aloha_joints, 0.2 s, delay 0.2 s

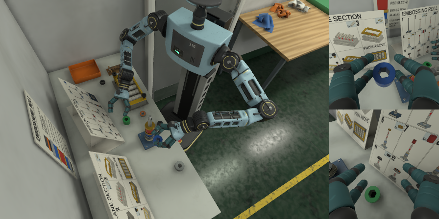R joints 11 48 -41 117 17 -38 122, 517 -137 886, 74 38 -56, 46 -89 0, 70, tips 19 -43 131, 19 43 131, -19 43 131, -19 -43 131. L joints 36 70 -46 120 61 -32 101, 545 180 1024, 69 -53 -50, -61 -79 0, 36, tips 19 26 131, 19 -26 131, -19 -28 131, -19 28 131. Torso joints 730. Base. Camera 872 422 1893, -46 -31 -83, -64 76 7
[0.621, 1.214, -0.797, 2.102, 1.072, -0.557, 1.771, 0.32, 0.019, 0.026, 0.131, 0.019, -0.026, 0.131, -0.019, -0.028, 0.131, -0.019, 0.028, 0.131, 0.194, 0.843, -0.710, 2.042, 0.291, -0.671, 2.130, 0.62, 0.019, -0.043, 0.131, 0.019, 0.043, 0.131, -0.019, 0.043, 0.131, -0.019, -0.043, 0.131, 0.730, 0.000, 0.000, 0.000]

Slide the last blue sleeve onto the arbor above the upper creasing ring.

[0.766, 1.166, -0.787, 2.211, 1.427, -0.710, 1.478, 0.32, 0.019, 0.026, 0.131, 0.019, -0.026, 0.131, -0.019, -0.014, 0.128, -0.019, 0.015, 0.128, 0.195, 0.843, -0.710, 2.042, 0.292, -0.672, 2.129, 0.63, 0.019, -0.044, 0.131, 0.019, 0.043, 0.131, -0.019, 0.042, 0.131, -0.019, -0.043, 0.131, 0.730, 0.000, 0.000, 0.000]
